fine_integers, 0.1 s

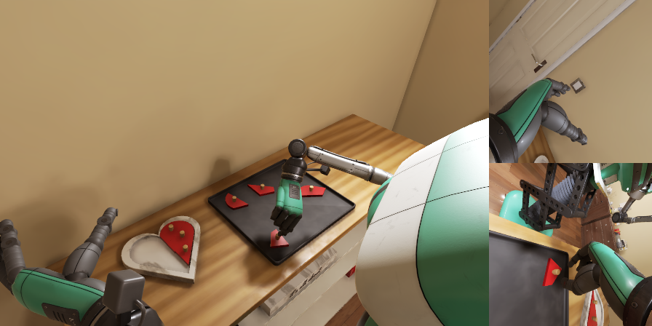R 321 -396 67, 33 19 -92, -50 87 0, 14, tips 15 26 125, 15 67 125, 7 44 74, -10 40 66, -21 39 60. L 518 43 439, 61 -79 3, -79 -61 -4, 96, tips 15 12 123, 21 -106 124, 4 -106 125, -13 -107 122, -28 -104 102. Base. Camera 211 227 748, 27 -76 -60, -94 -35 3
32093,-39559,6658,-7043,26632,1474,1438,1488,2620,12456,1498,6725,12511,669,4392,7395,-961,4013,6567,-2134,3879,5962,51823,4294,43909,16370,-8500,17242,9600,1506,1196,12310,2112,-10565,12424,399,-10619,12530,-1257,-10690,12154,-2812,-10438,10222,0,0,0

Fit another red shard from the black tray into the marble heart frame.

32101,-39571,6121,-7033,26684,1441,1476,1504,2582,12450,1483,6703,12504,664,4402,7416,-963,4014,6570,-2118,3881,5974,51826,4325,43911,16367,-8497,17246,9600,1505,1195,12310,2112,-10563,12425,399,-10616,12531,-1257,-10692,12153,-2812,-10436,10223,1,14,1
